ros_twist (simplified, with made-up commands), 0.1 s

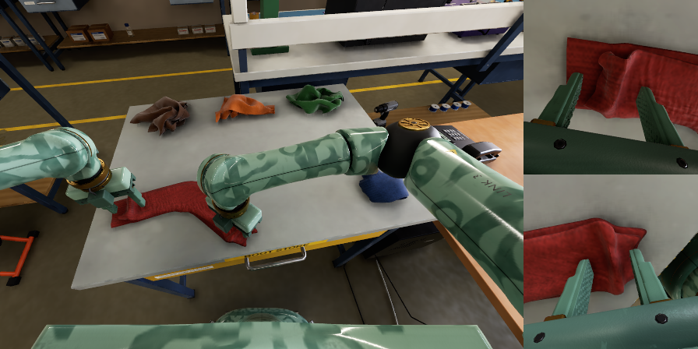R 348 58 824, 0 0 -100, -58 -81 0, 40. L 405 352 827, 1 1 -100, 28 -96 0, 58. Base. Head 0 54. Camera 166 0 1297, 58 0 -81, 0 -100 0

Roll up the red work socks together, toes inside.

right_twist: {linear: {x: -0.005, y: 0.011, z: 0.006}, angular: {x: 0.00, y: 0.00, z: 0.00}}
right_gripper: {position: 0.040}
left_twist: {linear: {x: 0.000, y: 0.000, z: 0.000}, angular: {x: 0.00, y: 0.00, z: 0.00}}
left_gripper: {position: 0.058}
cmd_vel: {linear: {x: 0.000, y: 0.000}, angular: {z: 0.00}}
head: {pan: 0.00, tilt: 0.00}
